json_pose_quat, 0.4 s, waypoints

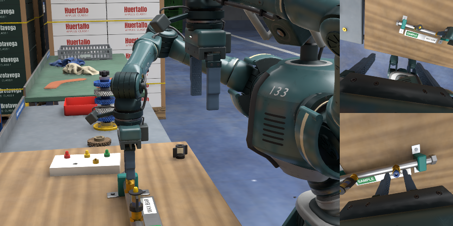R 428 -85 97, 0 -1 -100, -1 -100 1, 34. L 311 167 329, 0 0 -100, 0 -100 0, 110. Base. Camera 520 991 512, -17 -95 -25, -98 18 -1
{"right": {"position": [0.428, -0.085, 0.097], "rotation": [0.005, 1.000, -0.004, 0.001], "gripper": 0.034}, "left": {"position": [0.311, 0.167, 0.329], "rotation": [0.001, 1.000, 0.001, 0.000], "gripper": 0.110}, "base": [0.000, 0.000, 0.000]}

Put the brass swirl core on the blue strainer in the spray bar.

{"right": {"position": [0.442, -0.135, 0.127], "rotation": [0.004, 1.000, -0.005, 0.001]}}
